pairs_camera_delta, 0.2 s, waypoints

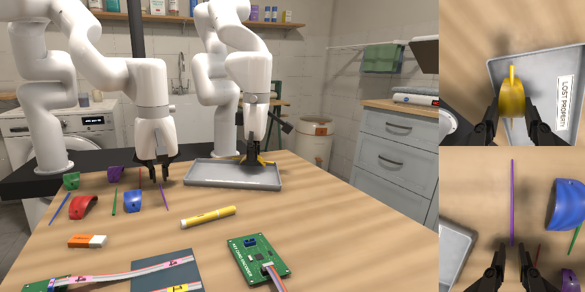R -160 68 639, 0 95 32, -93 12 -34, 20. L 103 17 731, 0 95 32, -30 31 -90, 39. Camera 309, 0 -95 -32

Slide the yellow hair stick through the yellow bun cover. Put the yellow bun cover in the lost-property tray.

R: position x=+0 y=+13 z=+5 rotation rx=+0.0 ry=+0.0 rz=-0.1 | L: position x=+0 y=+11 z=+3 rotation rx=-0.3 ry=+0.0 rz=-0.1 grip=-10
